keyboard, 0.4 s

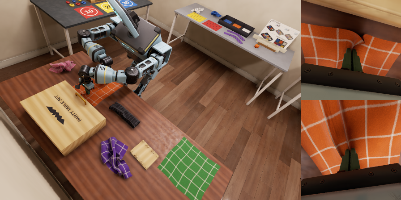R -177 992 953, 0 100 -1, -76 0 65, 2. L -295 991 818, -1 100 0, -77 -1 64, 2. Base. Camera 1005, 15 76 63, 98 -19 0

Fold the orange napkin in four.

R> a2 r13 w2 x2 L> a2 r13 w2 x2
